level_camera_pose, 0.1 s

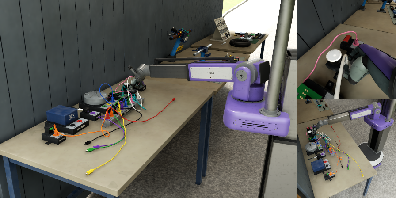R -113 758 2125, -57 82 10, 37 15 92, 0, tips 18 36 104, 19 60 104, 7 32 69, -7 29 63, -17 31 56. Base. Camera 805, 0 37 93, 100 -1 0
R472689781443582510537515592000t500500500i500500500m500500500r500500500l500500500 B500500500

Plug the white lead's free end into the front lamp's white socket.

R472690782443582510537515592000t500510493i502491495r500500499l501500501
